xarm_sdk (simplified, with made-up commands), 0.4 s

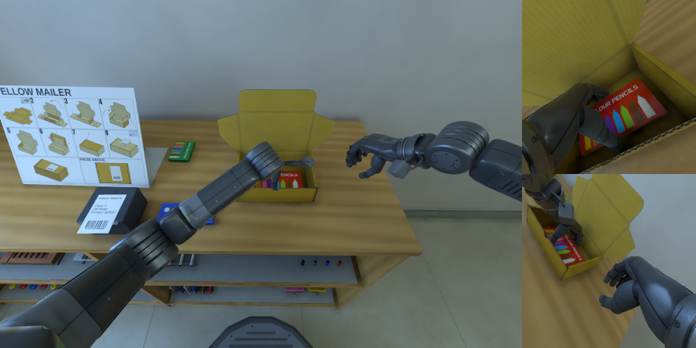R 485 -258 138, 15 9 -98, 86 49 17, 26, tips 15 26 124, 21 67 125, 4 68 126, -12 68 121, -28 70 109. L 542 -42 18, 0 -7 -100, -100 3 0, 96, tips 15 12 123, 22 -105 124, 4 -107 125, -12 -107 122, -28 -101 104. Base. Head 0 47. Camera 88 -3 571, 66 0 -75, 0 -100 0
right.set_servo_cartesian([485.4, -258.0, 137.6, 170.0, -0.2, 119.6])
right.set_gripper_position(230)
right.move_thumb(15.0, 26.5, 124.4)
right.move_index(21.3, 67.1, 125.3)
right.move_middle(3.8, 67.7, 125.7)
right.move_ring(-12.2, 67.6, 121.2)
right.move_little(-28.1, 69.7, 109.1)
left.set_servo_cartesian([542.2, -42.4, 18.2, 180.0, -4.2, -91.6])
left.set_gripper_position(850)
left.move_thumb(15.3, 12.2, 123.0)
left.move_index(21.7, -105.3, 124.4)
left.move_middle(4.3, -106.7, 125.2)
left.move_ring(-12.2, -106.9, 122.0)
left.move_little(-27.5, -101.4, 103.8)
base.move(0.0, 0.0, 0.0)
head.move(0.0, 47.0)

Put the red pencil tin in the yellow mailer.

right.set_servo_cartesian([485.5, -257.9, 137.6, 170.0, -0.2, 119.6])
right.set_gripper_position(231)
right.move_thumb(14.5, 26.2, 123.6)
right.move_index(20.6, 67.0, 125.9)
right.move_middle(3.7, 67.9, 126.2)
right.move_little(-28.0, 69.8, 109.1)
left.set_servo_cartesian([539.7, -42.4, 49.6, 180.0, -4.2, -91.6])
left.move_thumb(14.8, 11.8, 122.6)
left.move_index(21.6, -105.5, 124.4)
left.move_middle(4.3, -106.3, 125.2)
left.move_ring(-12.1, -106.8, 122.1)
left.move_little(-28.3, -104.4, 101.9)
